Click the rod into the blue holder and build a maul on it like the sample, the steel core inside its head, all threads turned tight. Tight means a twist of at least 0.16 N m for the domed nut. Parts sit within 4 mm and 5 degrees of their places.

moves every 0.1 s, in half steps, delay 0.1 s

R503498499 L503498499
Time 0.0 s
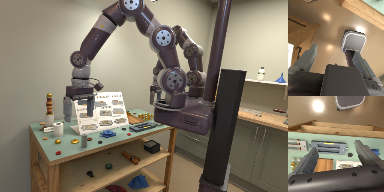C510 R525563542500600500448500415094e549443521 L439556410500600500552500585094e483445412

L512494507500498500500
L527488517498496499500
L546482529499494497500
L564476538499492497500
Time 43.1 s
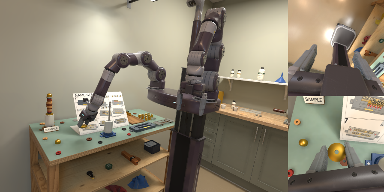C510 R410598502453581535553494585043e465490502 L555543428500600501419500559094e580433463

R531404557504510505500
R535408554505512507500
R542410554504514509500
R553416553501514507500
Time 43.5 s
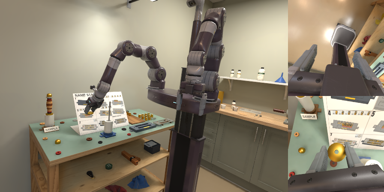C510 R416579514453579539558494582043e471471509 L555543428501600501419500559094e580433463

R562420551499516506500
R567436544497518505500
R566452537498516504500
R557468530497514501500
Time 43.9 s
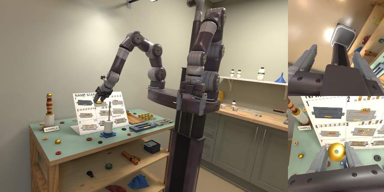C510 R428563524453577543566499575043e482457516 L555543428501600501419500559094e580433463

R543480521498510499500
R523490512500506500500
R509494505
hold
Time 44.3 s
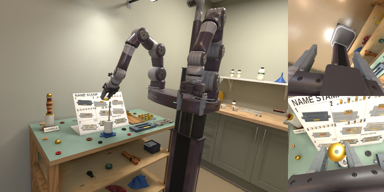C510 R437558528455577545571500570043e489451519 L555543428500600501419500559094e580433463

R502498501
R504500500
R521500495
R537498490
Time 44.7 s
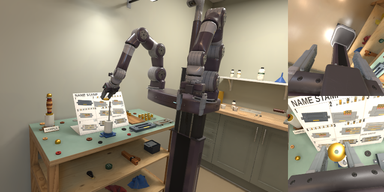C510 R437558528455577545571500570043e489451519 L555543428500600501419500559094e580433463

R540500489
R531502492
R521504495
R508506497
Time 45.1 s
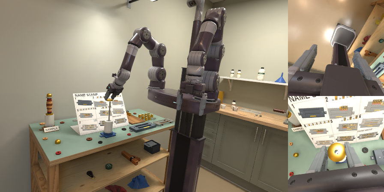C510 R444559526455577545571500570043e492451517 L555543428500600501419500559094e580433463

R503508499
R502510501
R502510501
R502508501
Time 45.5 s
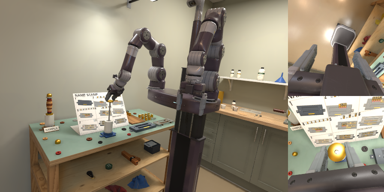C510 R445561526456577545571500570043e492452516 L555543428500600501419500559094e580433463

R502504501
hold
hold
hold
R502520501
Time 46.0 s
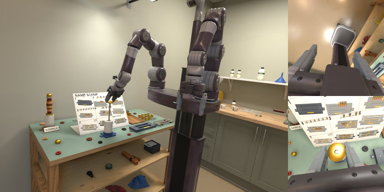C510 R445562526455577545571500570043e491453516 L555543428500600501419500559094e580433463

R502544501
R502566501
R501576498
R503582499
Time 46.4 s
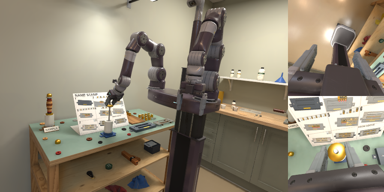C510 R445570526456577546572500570043e487460512 L555543428500600501419500559094e580433463

R503582499
R502574501e471566478
R502560501 Le497498496
R503544499
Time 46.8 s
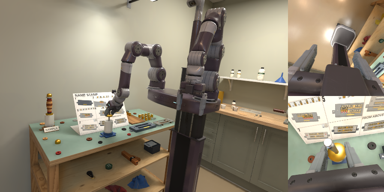C510 R445588526456577546572499570043e481475507 L555543428500600501419500559094e580433463

R503530499498500499518
R502514501
hold
hold
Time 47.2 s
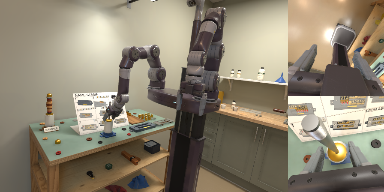C510 R445595525456577545572500570061e478482505 L555543428500600501419500559094e580432463

R503496499
R512482490
R520462479499500502483
R523446465496500503500
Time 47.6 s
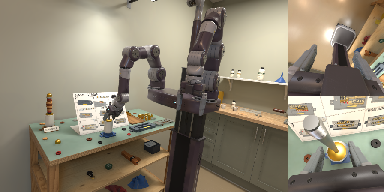C510 R446594525456578545572500570061e479480505 L555543428500600501419500559094e580432463

R514440456494504503500
R480446444486508509500
R442458438476512515500
R420460437472514519500
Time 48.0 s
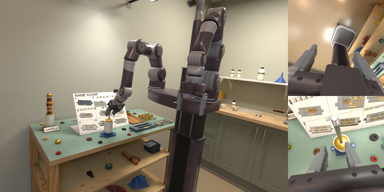C510 R447582515454578542573507568044e485470503 L555543428500600501419500559094e580432463

R414452444472514519500
R413444454472512519500
R415438464474512520500
R415434478476514519500
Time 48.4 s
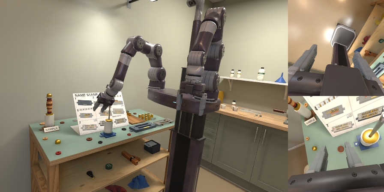C510 R429573503447579531577529557044e484465506 L555543428500600501419500559094e580432463

R414430491479514518500
R416428505483514518500
R419428521486514518500
R426430538489516517500
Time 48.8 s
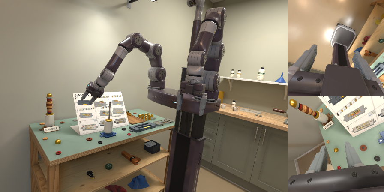C510 R411559500440576525577547543044e481461512 L555543428500600501419500559094e580432463

R432432552493516514500
R440440570496516512500
R449448584498516508500
R458458593503518504500
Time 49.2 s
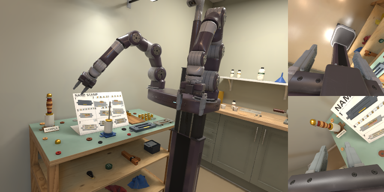C510 R396545511436572527577557531044e478457519 L555543428500600501419500559094e580432463

R467466600506518501500
R482478608508518497500
R493484612509518496500
R502492612508518493500
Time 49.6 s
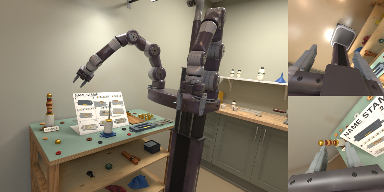C510 R388538532440571537580556522044e475455527 L555543428500600501419500559094e580432463

R510500614510518489500
R520506612509518487500
R528510610510516485500
R533514608508516484500
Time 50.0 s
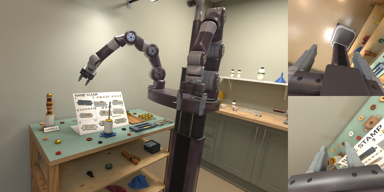C510 R389538556450572548586549515044e473454535 L555543428500600501419500559094e580432463

R540518605508516481500
R548522602506518480500
R554524599504518480500
R559526594503516477500
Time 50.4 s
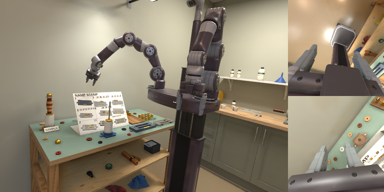C510 R396542578466575557593537507044e470455544 L555543429500600501419500559094e580432463

R562528592503516477500
R569530588500516478500
R572532586498516478500
R575532580496518478500
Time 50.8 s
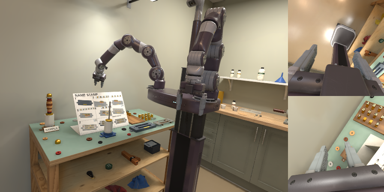C510 R408548598485578560597522496044e469457553 L555543429500600501419500559094e580432463

R578534575496518478500
R581536570493518478500
R582536568492518480500
R585538565490518481500
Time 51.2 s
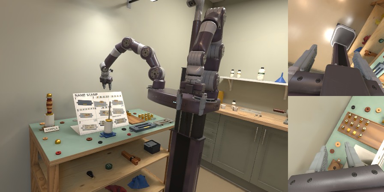C510 R424556615505582558598506483044e468461563 L555543429500600501419500559094e580432463

R585538561488518485500
R586540559487520486500
R584542556486522488500
R584544556485524490500
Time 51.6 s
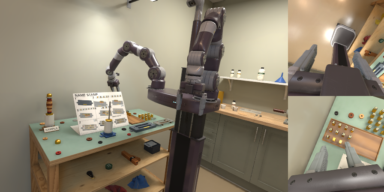C510 R441564628522585548595492470044e470465575 L555543429500600501419500559094e580432463

R578544553485524494500
R569542550487522500500
R560538545488520501500
R547528536492516503500
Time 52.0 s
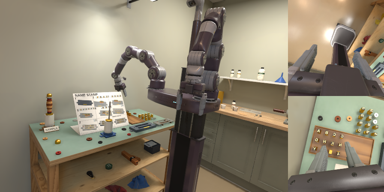C510 R458574640533588533588484456044e474473589 L555543429500600501419500559094e580432463

R532520526495512504500
R516508513
R505502503
hold
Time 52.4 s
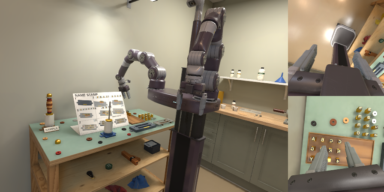C510 R465579647534590526584483448044e477477595 L555543429500600501419500559094e580432463

hold
hold
R501498498500502500500
R501502498e499506502 L501504498e498502499
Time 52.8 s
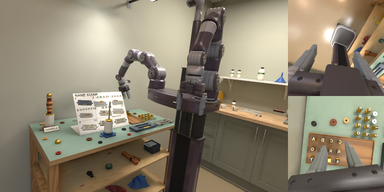C510 R465579647534590526584483449044e477477595 L555543429500600501419500559094e580432463

R501512498500500500500e500516500 L501516498e498514499
R501528498e499530502 L501532498e497528496
R501544498e498542504 L501544498e493536492
R501540498e498540504 L501542498e495534493
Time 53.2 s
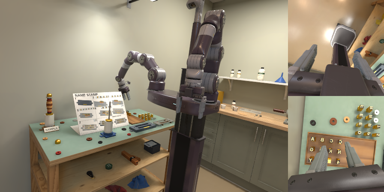C510 R465584646535590526584483448044e477480595 L555548429500600501419500559094e580435462

R501532498e500534500 L501534498e498532499
R501528498e500532500 L504530497e501530503
R503528499e500532500 L504530497e502532501
R503528499e500530500 L501530498e501530503
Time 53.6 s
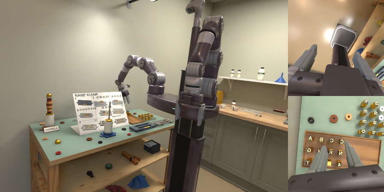C510 R465592647535590526584483448044e477488596 L555556429500600501419500559094e579442461

R501528498e500530500 L501528498e501530503
R501528498e500530500 L501528498e502530501
R501528498e500530500 L501530498e500530500
R501528498e500530500 L501530498e500530500
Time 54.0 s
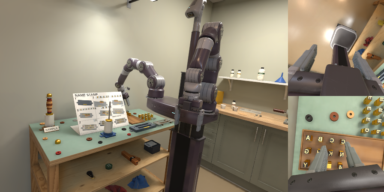C510 R465598647535590526584483448044e477495596 L555562429500600501419500559094e579449461

R501520498e501526498 L501522498e503528506
R501508498e502516496 Le509522514
hold
hold
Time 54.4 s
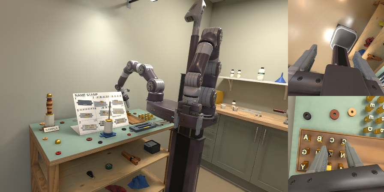C510 R465602646535590526584483448044e477500595 L555566429500600500419500559094e580455463

hold
hold
R495494518503496504500
R492488541504492509500
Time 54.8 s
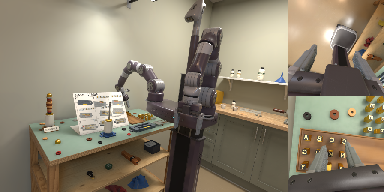C510 R465602647534590526584483448044e477500595 L555566429500600501419500559094e580455463

R496488563507488513500
R502492578509484516500
R512504588509480516500
R521518588510480515500
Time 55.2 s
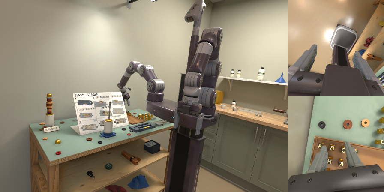C510 R464600661523591533590494456044e481500599 L555566429500600501419500559094e580455463

R525534586511484510500
R520544578512488504500
R504546565514496499500
R491542552517504493500
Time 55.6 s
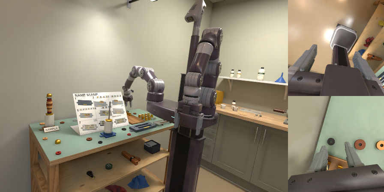C510 R468608679514590541594501466044e486509608 L555566429500600501419500559094e580455463

R485528533515508492500
R486514518512508495500
R492504507508504497500 L502502496
hold
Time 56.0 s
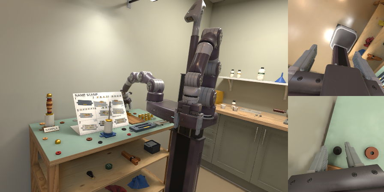C510 R466614686521585548592500461044e484523609 L555566429500600501419500559094e580455463

hold
hold
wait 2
R499496497
R498496495
